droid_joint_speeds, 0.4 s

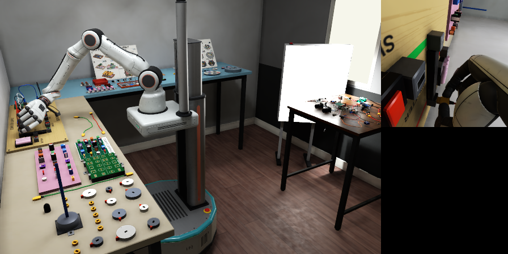R joints 32 48 93 -72 -82 -3, 748 -133 896, 87 14 -48, -11 99 9, 1, tips 23 51 154, 26 83 157, 9 64 89, -14 62 79, -32 60 72. Torso joints 529. Base. Camera 606 1560 1516, -41 -82 -39, -89 45 -2

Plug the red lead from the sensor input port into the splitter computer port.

[0.00, 0.01, 0.00, 0.00, 0.00, 0.00, 1.00, 0.003, 0.010, -0.006, 0.003, -0.011, -0.005, 0.000, 0.000, 0.000, 0.000, 0.000, 0.000, 0.000, 0.000, 0.000, 0.000, 0.000, 0.000, 0.000]
